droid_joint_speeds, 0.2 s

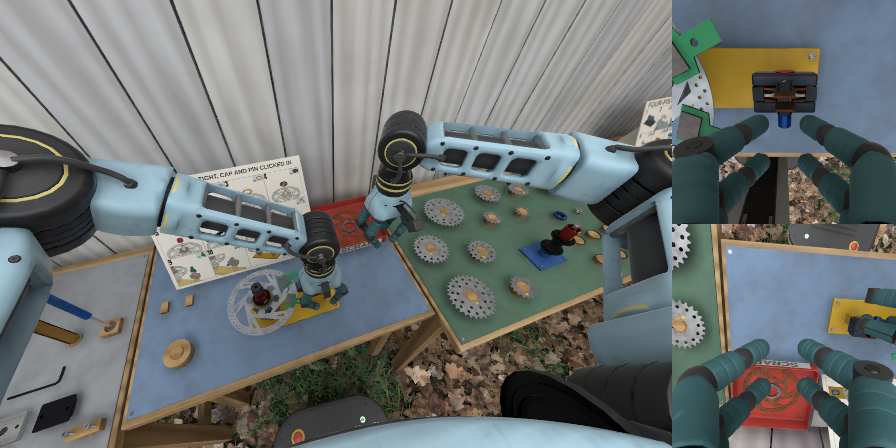R joints 97 53 -93 116 -85 90 142, 425 -181 997, 0 0 -100, -19 98 0, 21, tips 19 -19 131, 19 19 131, -19 19 131, -19 -19 131. L joints 107 1 -123 101 -77 56 6, 369 -36 874, 0 0 -100, 11 -99 0, 24, tips 19 20 131, 19 -20 131, -19 -20 131, -19 20 131. Torso joints 706. Base. Camera 130 -18 1403, 64 -14 -76, -21 -98 0

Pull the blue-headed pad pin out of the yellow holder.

[0.00, 0.00, 0.00, 0.00, 0.00, 0.00, 0.00, 0.80, 0.000, 0.000, 0.000, 0.000, 0.000, 0.000, 0.000, 0.000, 0.000, 0.000, 0.000, 0.000, -0.02, -0.01, -0.02, -0.01, -0.02, -0.02, 0.01, 0.79, 0.000, 0.000, 0.000, 0.000, 0.000, 0.000, 0.000, 0.000, 0.000, 0.000, 0.000, 0.000, 0.000, 0.000, 0.000, 0.00]
